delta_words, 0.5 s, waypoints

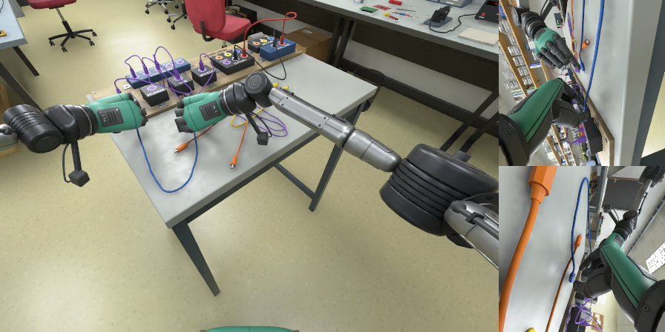R -157 373 458, -56 56 61, -76 -4 -65, 13, tips 15 28 124, 15 68 126, 7 44 74, -10 40 66, -21 39 60. L -286 359 456, -19 55 81, -97 4 -25, 1, tips 15 -35 124, 16 -57 126, 7 -44 64, -10 -42 57, -22 -41 52. Base. Head 0 40. Camera 401, 0 77 64, 100 0 0

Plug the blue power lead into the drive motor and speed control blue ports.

R right 3 down 6 away 4 tipaway 1 cw 9 close 3t500500500i500499500m500500501r500500501l501500499 L right 0 tipaway 0 close 1t502491498i501510497m500500500r501501501l500500500 B500500500 E501500
